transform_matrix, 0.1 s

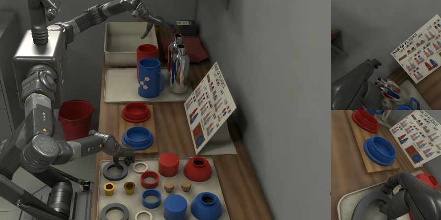R 325 -263 21, 0 0 -100, 77 64 0, 26, tips 16 28 124, 24 69 126, 6 69 125, -10 40 66, -21 39 59. L 514 285 370, 17 -2 -99, -98 8 -17, 96, tips 15 33 109, 21 -127 110, 3 -128 111, -13 -128 107, -29 -121 88. Base. Camera 341 -1526 1181, 10 82 -57, 99 -10 4
right matrix: -0.638 0.770 0.001 0.325 0.770 0.638 0.002 -0.263 0.001 0.002 -1.000 0.021; gripper: 0.026; thumb: 0.016 0.028 0.124; index: 0.024 0.069 0.126; middle: 0.006 0.069 0.125; ring: -0.010 0.040 0.066; little: -0.021 0.039 0.059
left matrix: -0.082 -0.982 0.169 0.514 -0.997 0.081 -0.016 0.285 0.002 -0.169 -0.986 0.370; gripper: 0.096; thumb: 0.015 0.033 0.109; index: 0.021 -0.127 0.110; middle: 0.003 -0.128 0.111; ring: -0.013 -0.128 0.107; little: -0.029 -0.121 0.088
base: 0.000 0.000 0.000

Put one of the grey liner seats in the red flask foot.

right matrix: -0.637 0.771 0.001 0.325 0.771 0.637 0.001 -0.263 0.000 0.002 -1.000 0.022; gripper: 0.032; thumb: 0.015 0.023 0.124; index: 0.024 0.070 0.126; middle: 0.006 0.071 0.125; ring: -0.010 0.041 0.065; little: -0.021 0.040 0.059
left matrix: -0.082 -0.982 0.169 0.514 -0.997 0.081 -0.017 0.285 0.003 -0.170 -0.986 0.370; index: 0.021 -0.127 0.109; middle: 0.003 -0.127 0.112; little: -0.030 -0.123 0.086
